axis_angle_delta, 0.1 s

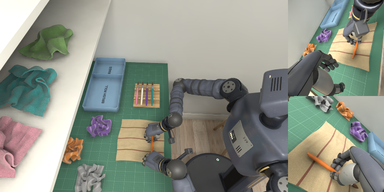R 468 -160 800, 0 0 -100, 99 -17 0, 6, tips 15 37 125, 23 58 125, 6 57 125, -10 43 56, -22 41 51. L 480 19 903, 0 0 -100, -58 82 0, 45, tips 15 -17 124, 21 -77 126, 4 -77 125, -12 -78 122, -28 -80 109. Base. Camera 581 355 1840, -8 -62 -78, -99 12 0

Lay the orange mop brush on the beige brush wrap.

right position: 0.0 0.0 0.0; gripper: 0.0; thumb: 0.0 0.1 -0.1; middle: 0.0 -0.1 -0.1; ring: 0.0 -0.1 0.0; little: 0.1 -0.1 0.1
left position: 0.0 0.0 0.0; gripper: 4.5; thumb: 0.0 0.0 0.0; index: 0.0 -0.1 0.0; middle: 0.0 0.0 0.0; ring: 0.0 0.0 0.0
